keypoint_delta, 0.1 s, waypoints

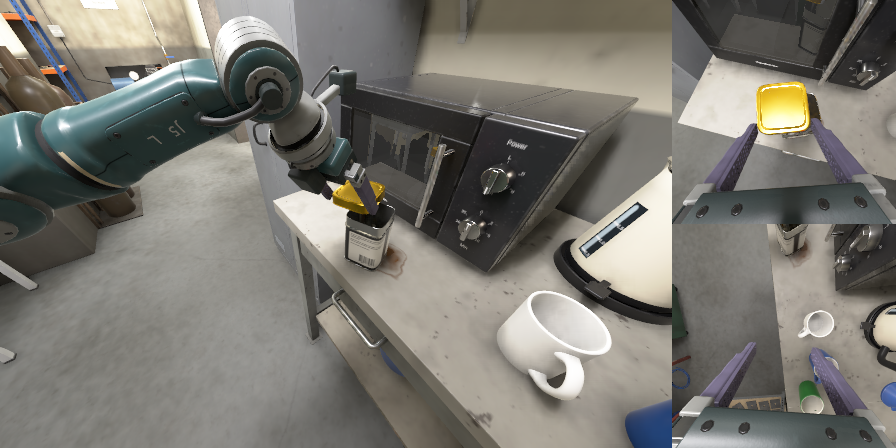R 208 75 57, -11 99 11, 90 5 43, 80. L 21 212 315, 36 82 43, 82 -6 -58, 78. Camera 1219, 0 64 76, 100 0 0

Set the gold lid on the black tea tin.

R500500500499500500499500500 L516511480495496511509498496
